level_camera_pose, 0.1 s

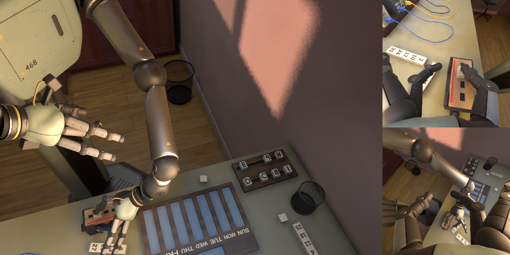R -221 461 368, 51 66 55, 74 0 -68, 36, tips 0 -38 145, 23 103 128, 0 16 147, -23 103 128. L -289 862 276, -80 50 -32, -37 0 93, 38, tips 0 40 146, 23 -103 128, 0 -16 147, -23 -103 128. Base. Camera 974, 0 80 60, 100 0 0
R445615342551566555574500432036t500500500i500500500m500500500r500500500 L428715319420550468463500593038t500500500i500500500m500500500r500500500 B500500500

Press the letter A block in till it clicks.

R445616341551566555574500432036t500500501 L428716318420550467463502593031t500494501
